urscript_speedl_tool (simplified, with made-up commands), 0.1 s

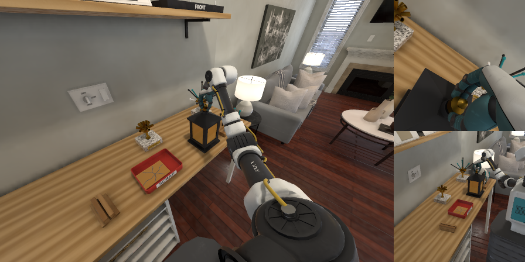R 49 364 666, 0 100 0, -65 0 76, 22, tips 15 28 124, 25 65 125, 7 66 125, -10 40 59, -21 39 54. Base. Head -37 38. Camera 625, 0 62 78, 100 0 0

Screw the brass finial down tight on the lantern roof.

speedl(in_tool([0.000, 0.000, 0.000, 0.01, 0.00, 1.98]), a=5)
rq_move(235)
set_thumb([0.000, 0.000, 0.000])
set_index([0.000, 0.000, 0.000])
set_middle([0.000, 0.000, 0.000])
set_ring([0.000, 0.000, 0.000])
set_little([0.000, 0.000, 0.000])
set_base([0.000, 0.000, 0.00])
set_head([0.00, 0.00])
